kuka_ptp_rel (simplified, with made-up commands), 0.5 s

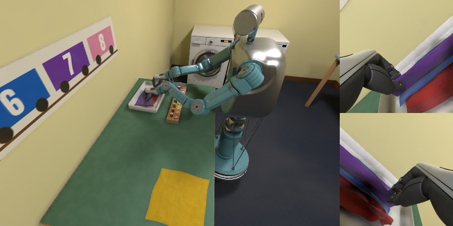R joints 51 11 -49 70 -6 -52 54, 684 -97 56, 37 0 -93, 93 0 37, 0, tips 15 38 126, 21 53 126, 5 52 127. L joints 50 10 -46 71 -7 -52 51, 685 97 57, 37 0 -93, -93 0 -37, 0, tips 15 -38 125, 21 -53 126, 4 -52 126. Torso joints 288. Base. Camera 278 1053 818, 18 -73 -66, -97 -24 1

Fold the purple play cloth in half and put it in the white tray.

R: PTP_REL {A1 1.47, A2 -0.77, A3 0.54, A4 -1.87, A5 -1.71, A6 2.05, A7 0.59}
R: GRIP(0.5)
L: PTP_REL {A1 1.54, A2 -0.66, A3 0.43, A4 -1.76, A5 -1.78, A6 1.94, A7 0.48}
